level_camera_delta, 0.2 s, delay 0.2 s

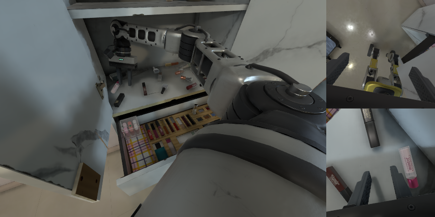R -182 299 477, -10 97 -22, -99 -7 13, 35. L -371 45 13, 1 100 1, 57 -2 82, 110. Base. Head -50 45. Camera 1314, 0 71 71, 100 0 0

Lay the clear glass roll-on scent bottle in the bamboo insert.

R446500512489490516500 L500500500500500500500 B500500500 E501500
